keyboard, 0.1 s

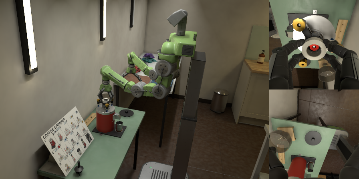R 13 814 2069, 0 100 0, 100 0 -5, 126, tips 19 -100 127, 18 102 129, -18 102 129, -18 -101 129. L -179 820 1636, 1 100 3, -97 0 25, 38, tips 20 26 145, 18 -28 146, -18 -27 145, -18 27 145. Base. Camera 1811, 3 40 92, 100 -7 0

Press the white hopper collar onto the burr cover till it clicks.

L> x6 thumb 0 11 4 index 0 -16 6 middle 0 -16 6 ring 0 16 6
